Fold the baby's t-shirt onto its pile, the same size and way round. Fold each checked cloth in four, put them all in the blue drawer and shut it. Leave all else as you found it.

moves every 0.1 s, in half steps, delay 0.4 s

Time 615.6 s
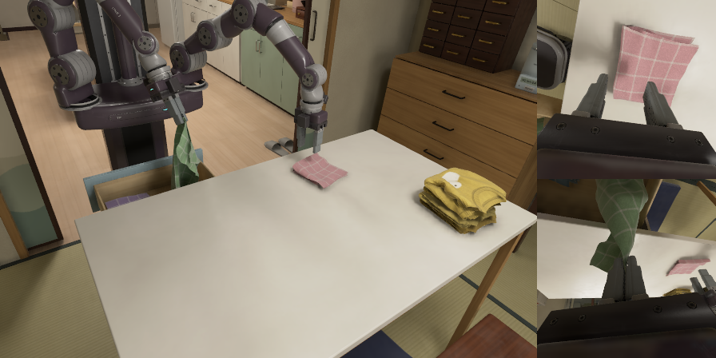C534 R441618498540588475554500584007e369519527 L537642510503600497572495431053e487548544

R508460494496484486500
R506464494496486488500
R506462492496484488500
R510454490496480484500e468514510 Le500498500
R512450492496476480500e478506508
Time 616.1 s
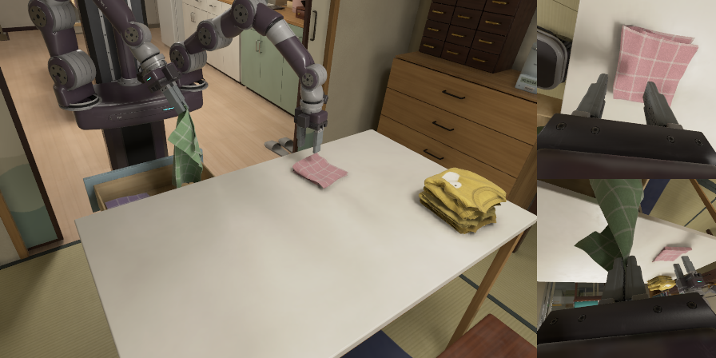C534 R443607497553581477541499591007e362515528 L537642510503600497572495431053e487548544

R514454490496478480500e488500504
R516458488496480482500e496502500
R516464486496482484500e504504494
R518470482496482484500
R522472476498480484500
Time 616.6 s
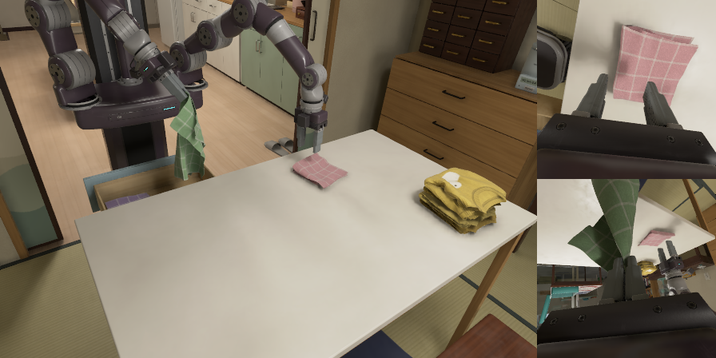C534 R446596494567573484525499597007e356516530 L537642510503600497572495431053e487547544

R524470474500480484500e526502472
R526472472500482486500e530498468
R526476472500484486500e532498466
R522480476500486488500e530500466 Le502500498
R518484480500488490500
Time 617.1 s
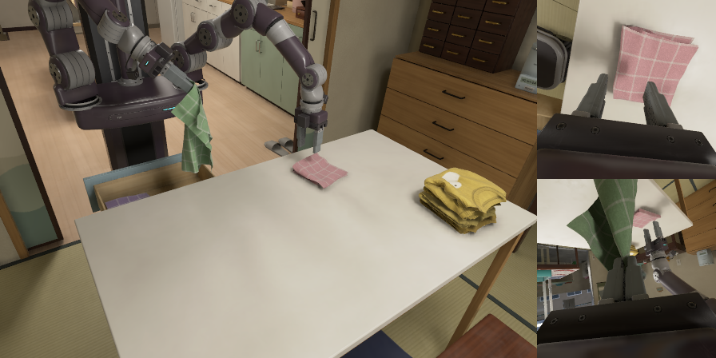C534 R451587489579561495507499600007e357517527 L537642510503600497572495431053e487548544

R512488486500492492500
R506490492500496494500
hold
hold
hold
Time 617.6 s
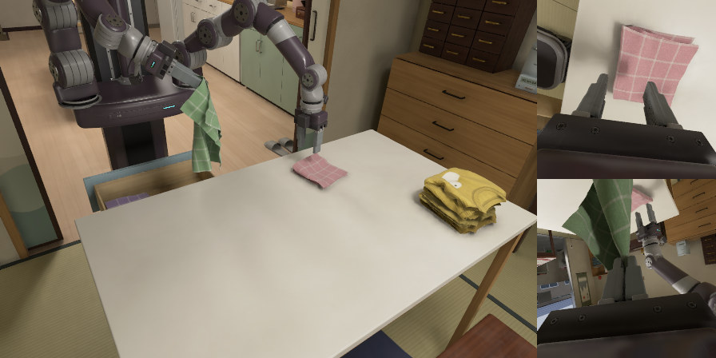C534 R458581482585552508491499600007e365517519 L537643510503600497572495431053e488547544

hold
hold
hold
hold
hold
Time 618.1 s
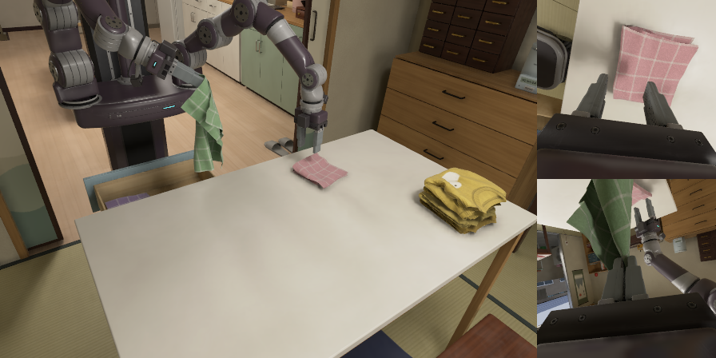C534 R459580481586550509490499599007e366517517 L537642510503600497572495431053e488547544

hold
hold
hold
hold
hold
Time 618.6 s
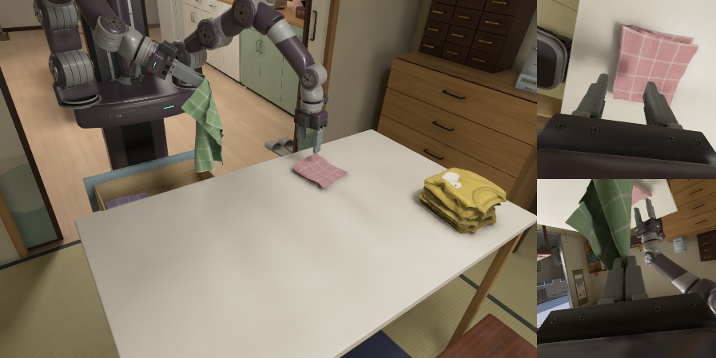C534 R459580481586550509490499599007e366517517 L537642510503600497572495431053e488547544

hold
hold
hold
hold
hold
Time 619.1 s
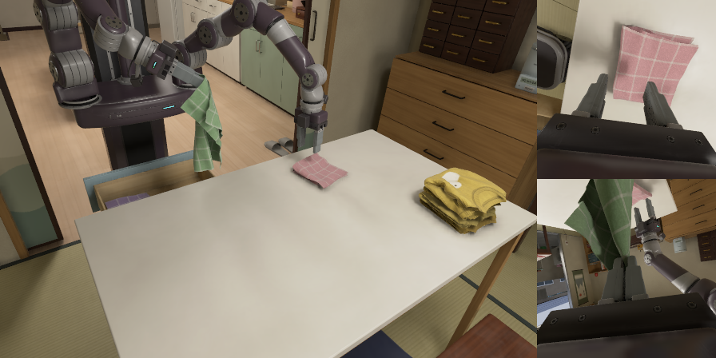C534 R459580481586550509490499599007e366517517 L537642510503600497572495431053e488547544

hold
hold
hold
hold
hold
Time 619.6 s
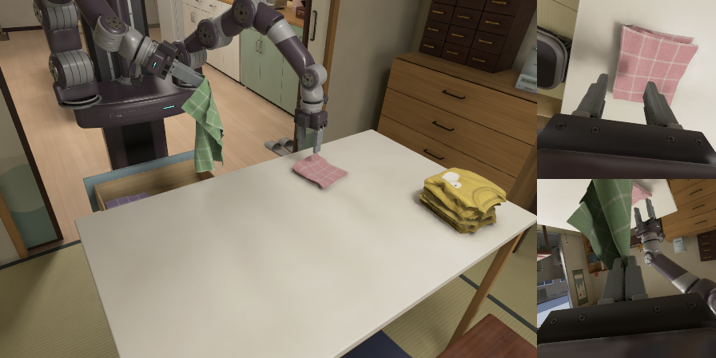C534 R459580481586550509490499599007e366517517 L537642510503600497572495431053e488547544

hold
hold
hold
hold
hold
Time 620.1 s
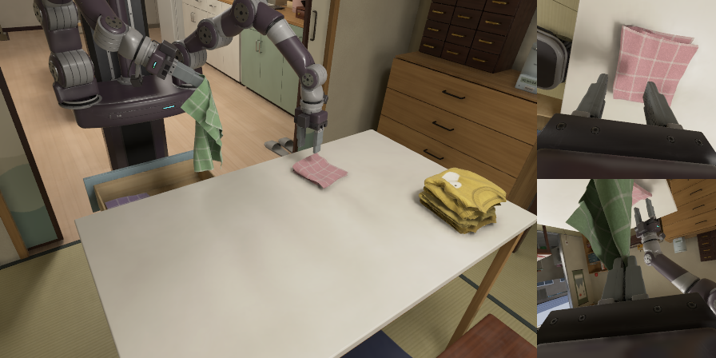C534 R459580481586550509490499599007e366517517 L537642510503600497572495431053e488547544

hold
hold
hold
R494498494500502500500e496512502 Le496508502
R488498486500504500500
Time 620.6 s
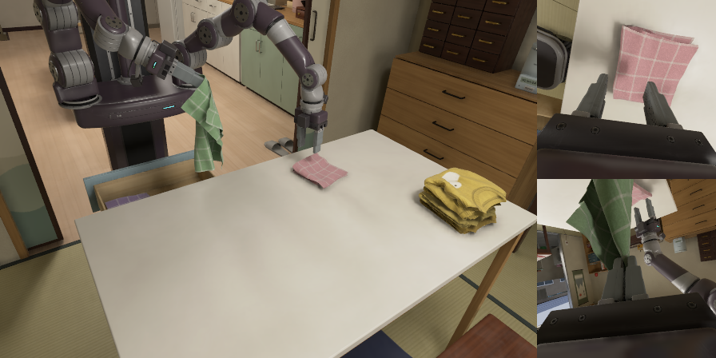C534 R459580481586550509490499599007e366517517 L537642510503600497572495431053e488547544

R482498474500508500500
R476496464500512502500
R470498452500514502500
R465498442500516502500
R459500434500520502500
R457498428500524502500
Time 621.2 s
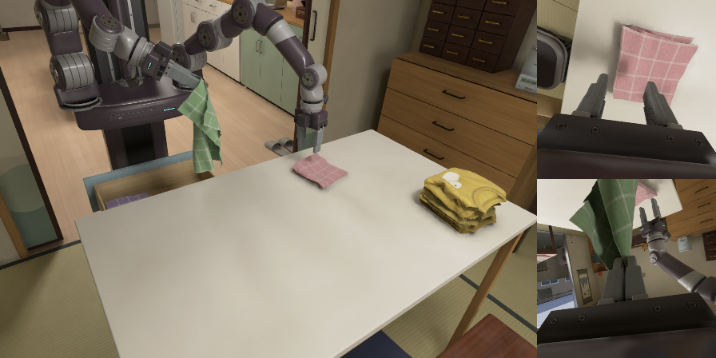C534 R457580476586551505494499600007e365519518 L537642510503600497572495431053e487548544

R455498424500524502500
R453498422498524502500
R453498420498526502500
R451498421500526502500
R451498423500524502500
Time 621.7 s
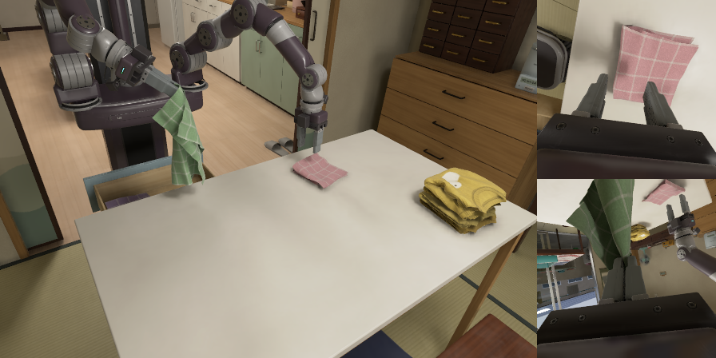C534 R447580459585552490512499599007e363518516 L537642510503600497572495431053e487548544

R455498426500524502500
R459498432500522502500
R461496438500520502500
R467498448500518500500
R472498458500514500500
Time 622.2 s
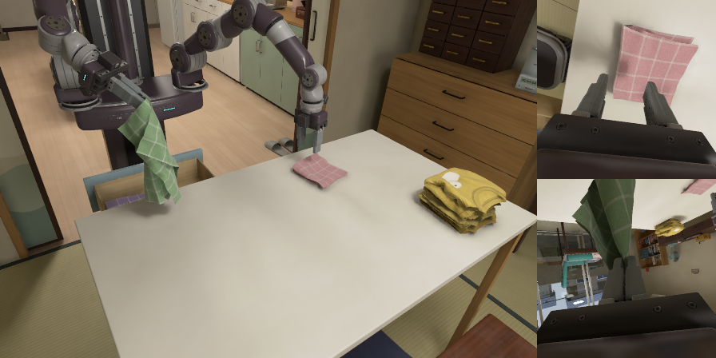C534 R432580436579554470536499593007e361519510 L537642510503600497572495431053e487548544

R480498470500510502500
R488498482498506500500
R496510496498504500500
R500522508
R506532514
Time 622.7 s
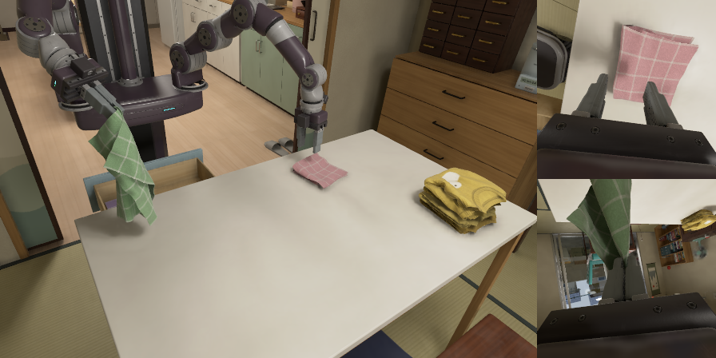C534 R424580423574555461548499588007e360520506 L537642510503600497572495431053e487548544

R508540518
R508540520
R510538522
R512536524
R512536526
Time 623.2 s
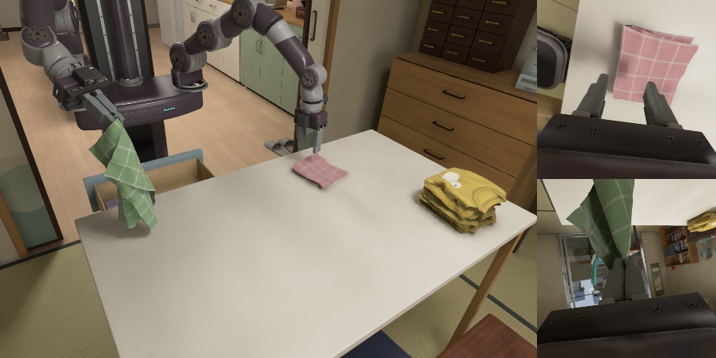C534 R425586423572555458550500587007e361522505 L537642510503600497572495431053e487548544

R514538530502498502500
R514536532
R516538532e512510498
R516538532500498502500e514510496
R518538534502496502500
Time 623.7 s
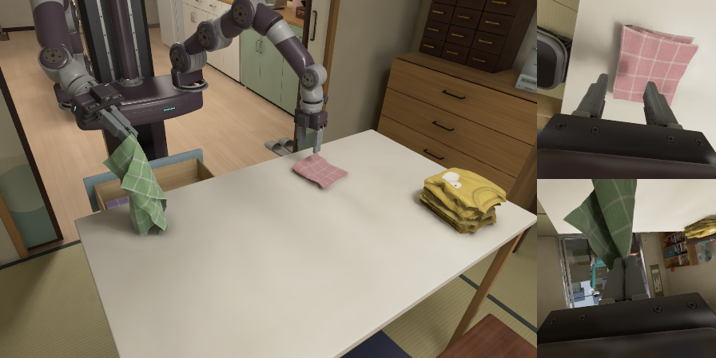C534 R429597429572555459550500587007e363525505 L537642510503600497572495431053e487548544

R518538536502496502500
R518536536
R518538536502496502500
R518538536502496502500
R520538534502496504500
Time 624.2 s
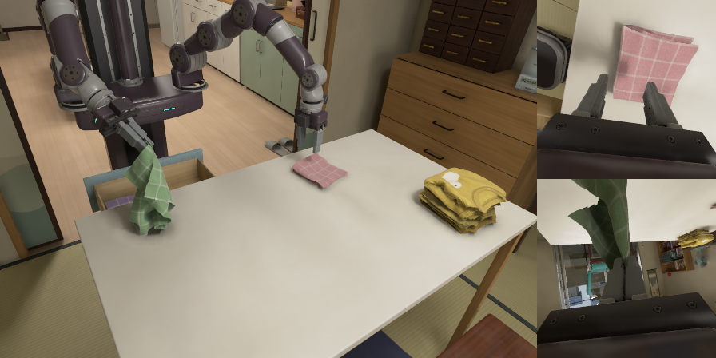C534 R434608438572557461548499588007e366528505 L537643510503600497572495431053e487548544

R518536532502496504500
R518534532502496502500
R518534532502494504500 L498502502
R516536532502492506500 L498506502500500500497
R518538532504488508500 L498512502
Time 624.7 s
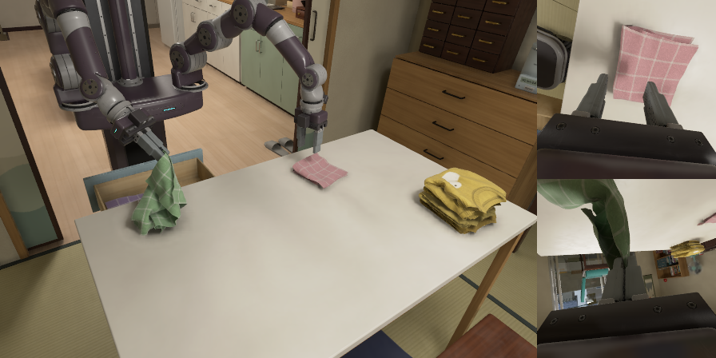C534 R440620448572560465545499589007e371534506 L537642510503600497572495431053e487548544

R518540534504486510500 L500518502
R518538534504484510500 L500524502500502500500
R516538536504482512500 L500526504500502500495
R516538534504480514500 L500526504
R516536532504478516500 L498524502
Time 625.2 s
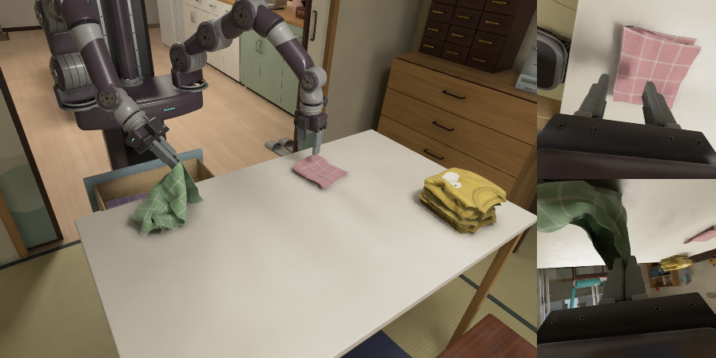C534 R445629456570565471538500593007e375537505 L537645510503600497572495431050e488549544

R514534530504478516500 L498522502502502500500
R512532530504478516500 L498518502
R510528526504478516500 L498514500500500500500
R510522522502480516495 L498514500
R510518520502480516500 L498514502
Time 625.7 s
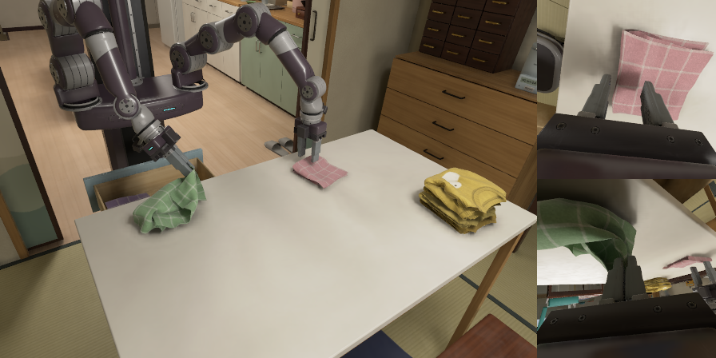C534 R451640465565575486520500598007e383540501 L537652511503600497571496430045e490553543

R508516520500480516500 L498512502
R508516518500478518500 L498508500
R506516516498476520500 L498508500
R504516516498476520500 L498506500
R506514516496474522500 L496502502
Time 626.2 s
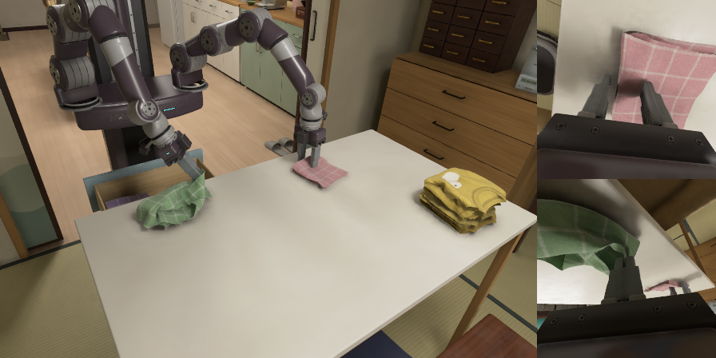C534 R455648472552585501499500600003e394542496 L538658511503600498571497429045e492557542

R504514514496474522500 L496500502
R504512512494476522500 L498500500500500500496
R502512510492476522500
R502510508492478520500 L498500500500500502493
R502508508492480516500 L500500498
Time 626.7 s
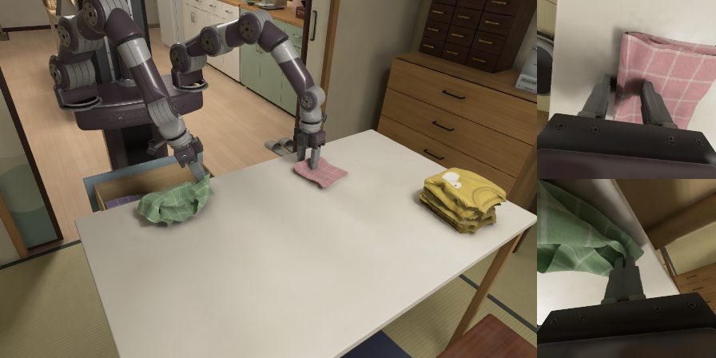C534 R457652475535593508478500598003e401543496 L538659511503600497571496429045e492557542

R500508506492482514500 L502500496500500500492
R500506506494484514500 L504500494
R502504504494486512500 L504500494500500500497
R500504504496490508500
R498502502498494504500 L500502498
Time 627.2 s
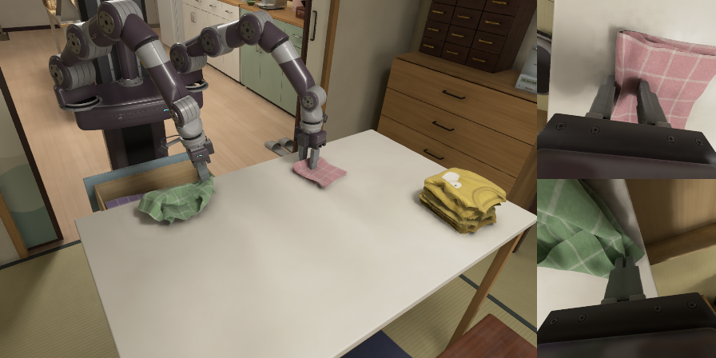C534 R459655478516599507459500591003e408548498 L538659510502600497571496430026e492558542

hold
hold
hold
R498498502500500500510 L500500500502500500497
R498498502500500500511 L500500498502500500493
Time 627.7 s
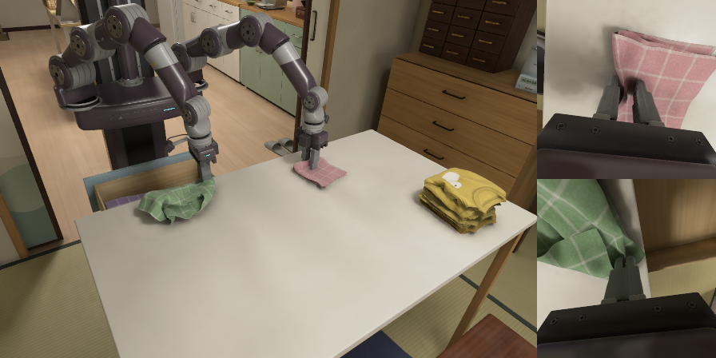C534 R459656479507600504450500587003e411550500 L539659509502600497571496430023e493559541

L502502496
R498498502500500500508 L502500496500500500493
R498496502 L502500496
R496494502500500498506 L502502496500500500497
R496490500 L502502496
R496484498500500500504 L502502496500500500497
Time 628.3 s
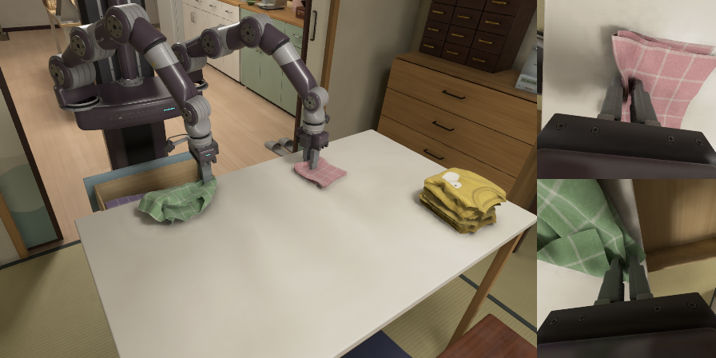C534 R459656479507600504450500587014e411550500 L540659508502600498571497430017e493560541

R496476498500500502500
R496468498498500504504
R494462496
R494460496498500502505
R494462494
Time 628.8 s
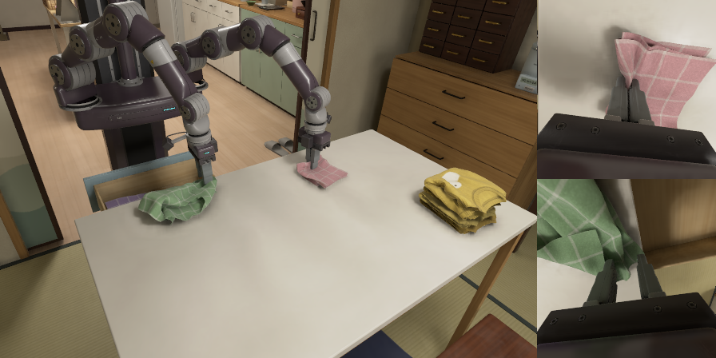C534 R459654479507600504450500587032e410549500 L541658507502600498571497430006e493561540

R492466492500500502505
R488470490500500504500
R484472484498500502506
R474472476
R466472468498498502506
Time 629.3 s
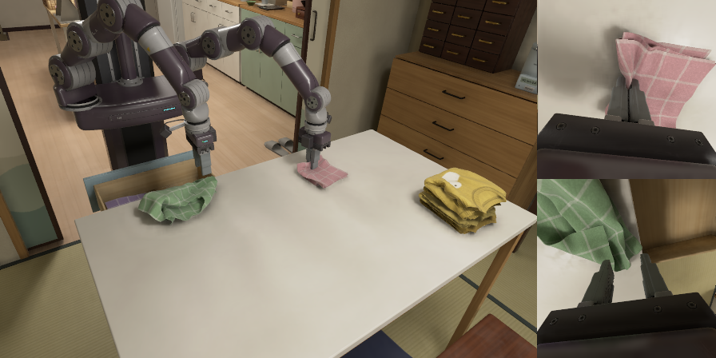C534 R458645478505600503450500587041e407544502 L541658507502600498571497430006e493561540

R460472460
R454472454498498502507
R451472447496500500500
R449474445496500500506
R447474443496498502500
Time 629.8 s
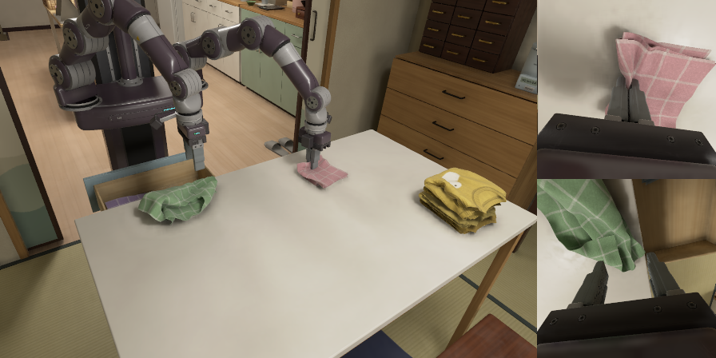C534 R452637472503600501450500587058e402539501 L541658507502600498571497430006e493561540

R447474443496498502505
R447476443
R449478445498498500505
R453480450
R456482454496500502500
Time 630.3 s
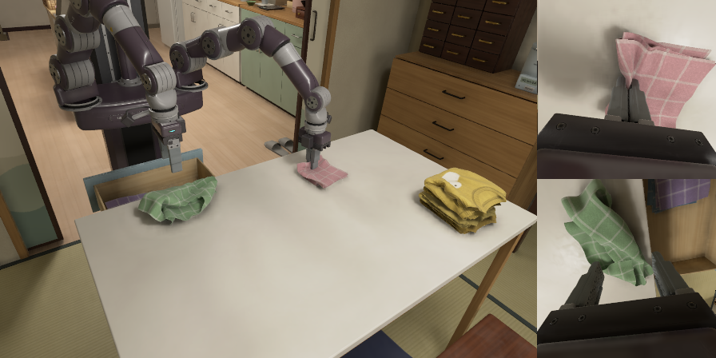C534 R439630458503600499449503586071e393534496 L541658507502600498571497430006e493561540

R462486460496500502500
R470488470498500500504
R478492480
R484494486
hold
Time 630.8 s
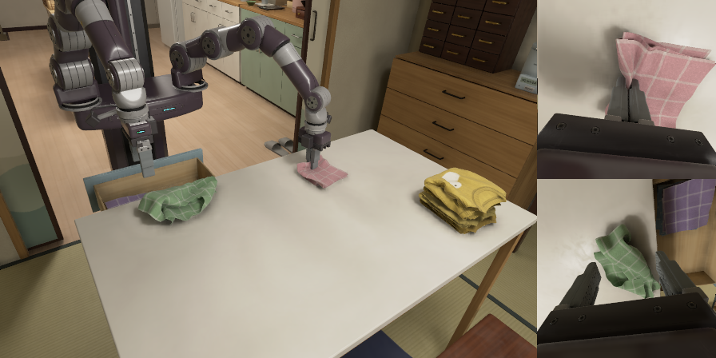C534 R425624444503600497448504585081e385532492 L541658507503600498571497430006e493561540

hold
hold
hold
hold
R500500500
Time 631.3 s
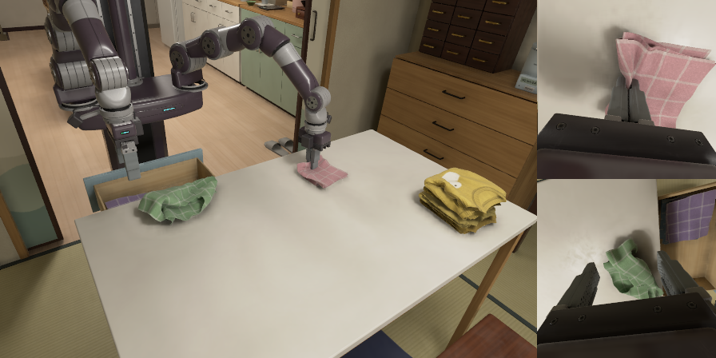C534 R419622438503600496448505585085e382532490 L541658507503600498571497430006e493561540

hold
hold
R500498502
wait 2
L496500502
L496496502
L494488504500500500490
L492480506
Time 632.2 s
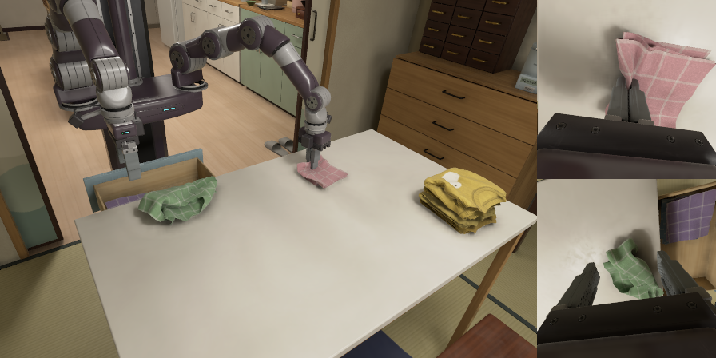C534 R420622438502600496448505585085e382532490 L541658507503600498571497430006e493561540

L492472506
L492470504
L494470504
L494474504
L496480504
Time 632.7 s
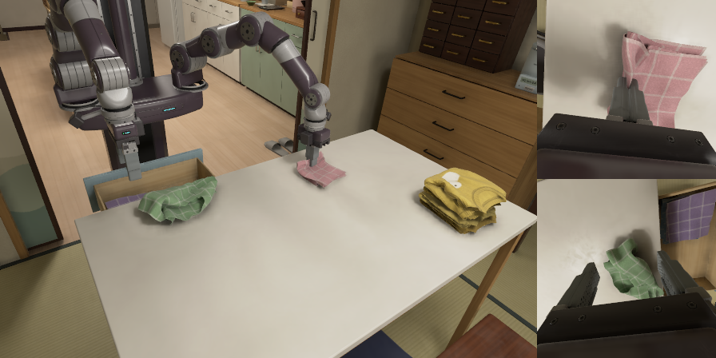C534 R420622438502600496448505585085e382532490 L540655508503600498571497430004e492559541

L496486502
hold
hold
hold
L496492502
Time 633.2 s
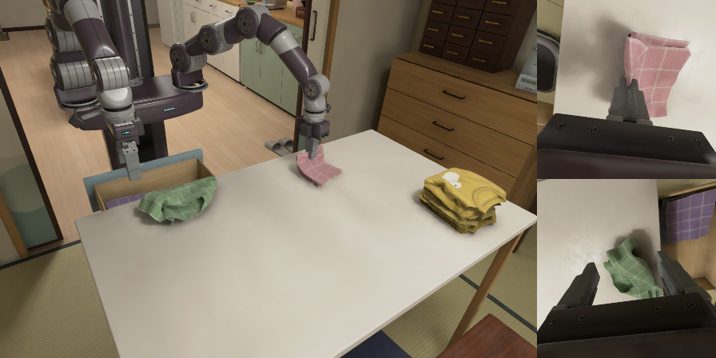C534 R420622438502600496448505585085e382532490 L539649509502600498571497430004e490554543

L494484504
L490472506
L486464510
L484458512498500500500
L482454512
L480452514
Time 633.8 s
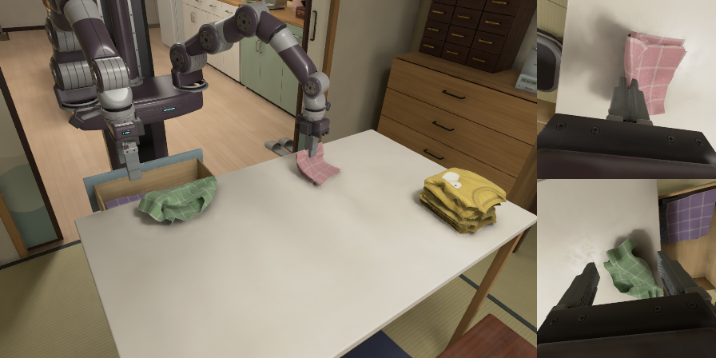C534 R420622438502600496448505585085e382532490 L539647509503600498571496430004e489552543

L478452516500500498500
L476458516
L474464516
L468468518500502502500
L464472520502502502500
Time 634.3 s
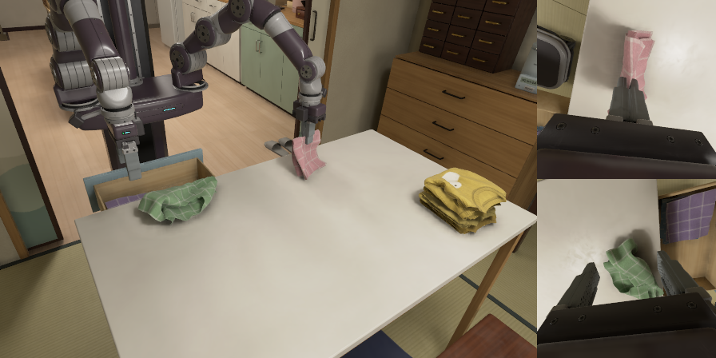C534 R420622438502600496448505585085e382532490 L535636512503600496571495430004e484543547

L456476522502504502500
L448478521502506504500
L444482519504506504500
L442488517504506502500
L436494511502506502500
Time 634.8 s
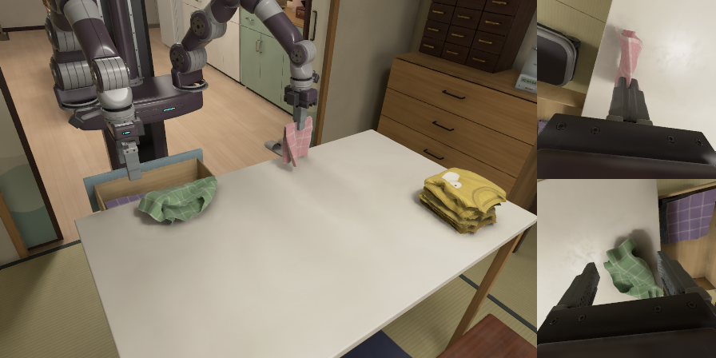C534 R420622438502600496448505585085e382532490 L527627517503600497570495429004e477533552

L430498505502506502500
L422500499502506502500
L416500495500506502500
L412502489500506504500
R498498502498498500500 L412504485500506504500
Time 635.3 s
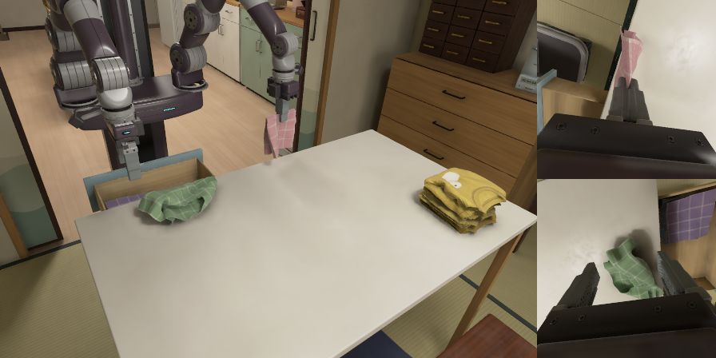C534 R420622438502600496448505585085e382532490 L512624522502600499566498425004e467525556

L418504481500506502500
R498498500500500500500 L424504477500506502500
L428504471
L432504469500504502500
L432506467500506502500
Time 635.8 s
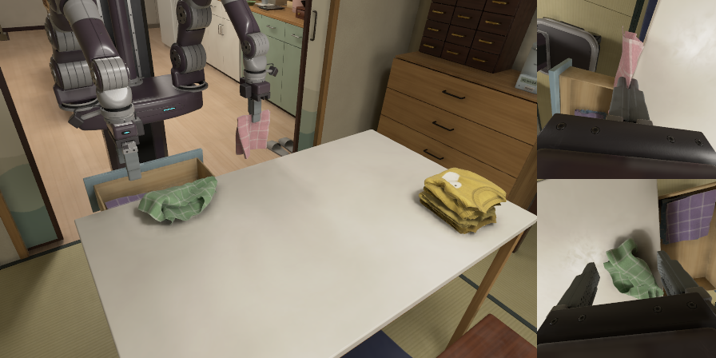C534 R420622438502600495447505585085e382532490 L490625520500600500562500422004e455520557

L430506465498506502500
L428506463498504500500
L428508463498504500500
L430510463500504502500
L434510463500504502500
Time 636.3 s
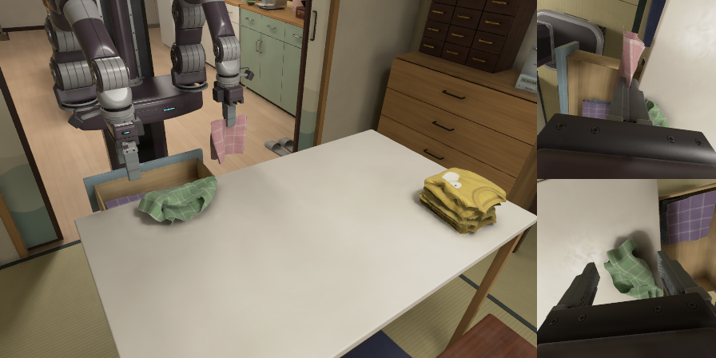C534 R420622438502600496447505585085e382532490 L471626514500600501559501419004e447519555

R500500502 L440510467498504502500
L444510469498504502500
L452512476
L462512480498502502500
L474514484
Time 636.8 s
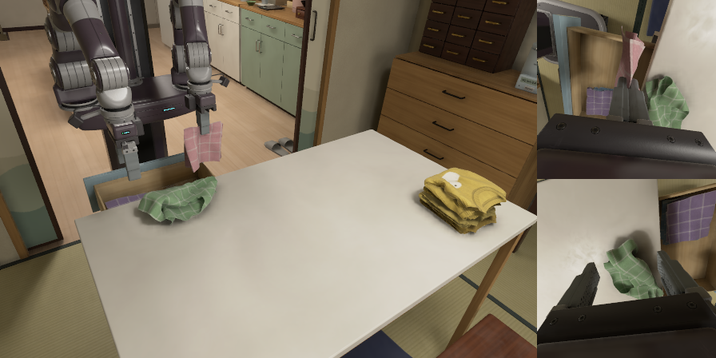C534 R420622438502600495447505585085e382532490 L452629504501600501556500417004e440520549

L484514490500502500500
L492518496
L498520498
L502524496
L506528494
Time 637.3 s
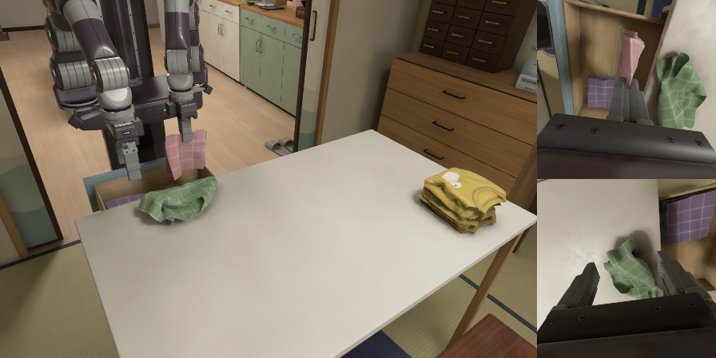C534 R420622438502600495447505585085e383532490 L441632498500600500554500416004e436523543

L506532492
L506534492
L506532492
L506532492
L508532490
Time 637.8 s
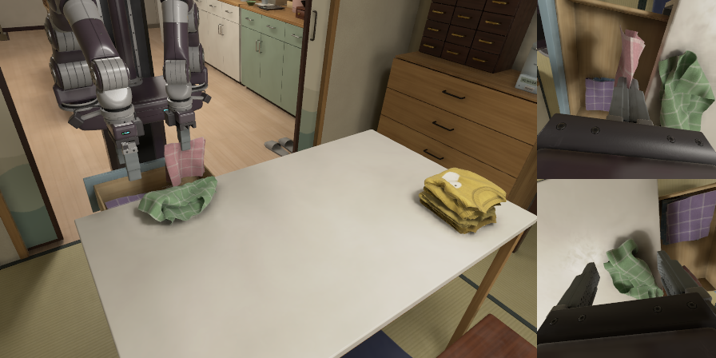C534 R420622438502600495447505585085e382532490 L441640496500600501553501415004e437528536

L510532488
L510534486
L510534486
L508532488
L504530494
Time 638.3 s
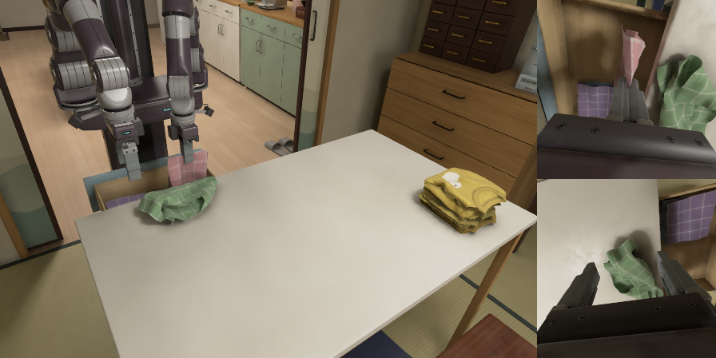C534 R420622438502600495447505585085e382532490 L443648493500600501553501415004e438533530

L500528500
L498528506
L494526510
L492526514
L488526518
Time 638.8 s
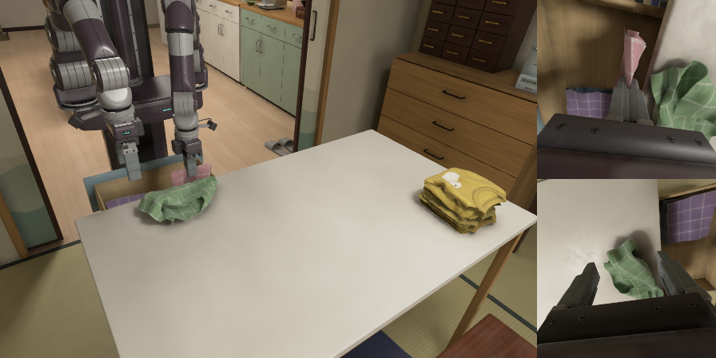C534 R420622438502600495447505585085e382532490 L445659490500600501553500415004e440541522

L486526522
L484526526
Re502504498 L482526530e494512484
L480526532
L480526534
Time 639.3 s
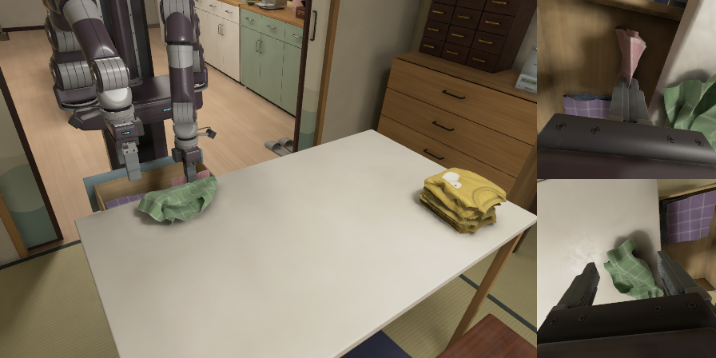C534 R420622438502600496447505585085e382532490 L443667493500600500553500415004e439546519

L480524532
L480522530
L482522528
L484522526
L484522526
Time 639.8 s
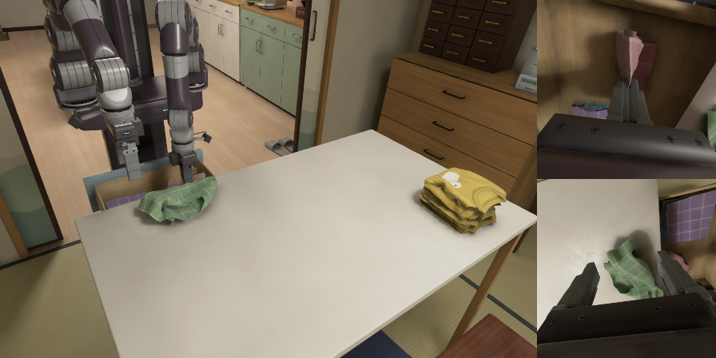C534 R420623438502600496447505585085e382532490 L439674500501600500553500415004e437549516

Re500504498 L484522528e488520484
L484520528e486520484
L484520526e488520488
L484518524500500502500
L486518522
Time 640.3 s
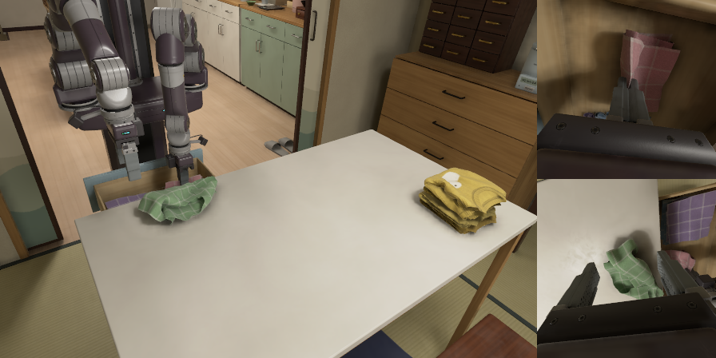C534 R420622438502600496447505585085e382532490 L434680507500600500553500415004e434554514

L490516520
L492512516
L492506512
L494504508
hold
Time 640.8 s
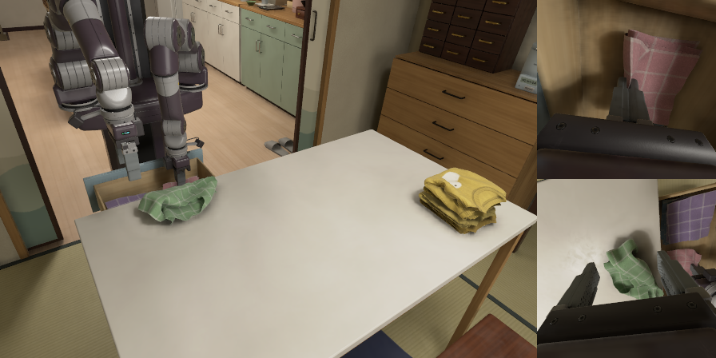C534 R420622438502600496447505585085e382532490 L430686513500600500553500415004e430559511

hold
hold
hold
hold
L502500504
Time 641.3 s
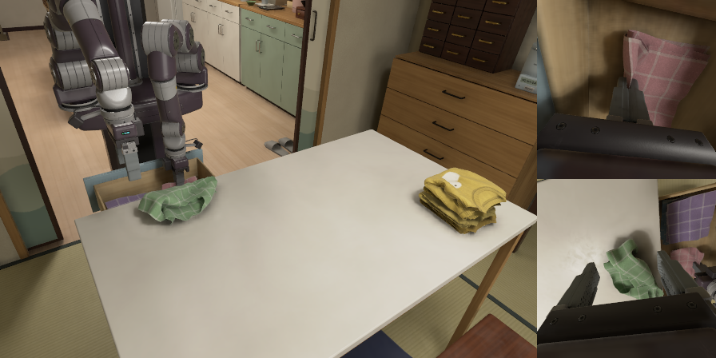C534 R420622438502600496447505585085e382532490 L428688516500600500553500415004e428562510

hold
L502498502
hold
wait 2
L498500502500500500510
L498500504500500500519
